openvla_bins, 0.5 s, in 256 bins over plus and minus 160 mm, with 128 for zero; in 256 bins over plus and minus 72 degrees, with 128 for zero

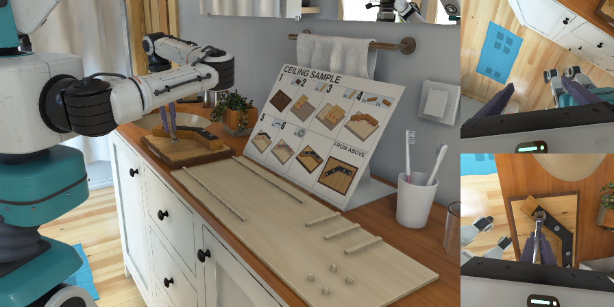R -190 -83 1240, 10 91 41, 96 -19 20, 13. L -646 -216 1183, 2 93 36, 90 14 -40, 128. Base. Camera 439, -1 -93 -36

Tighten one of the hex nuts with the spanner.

127 128 129 123 126 136 0 128 128 128 128 128 128 255 128 128 128
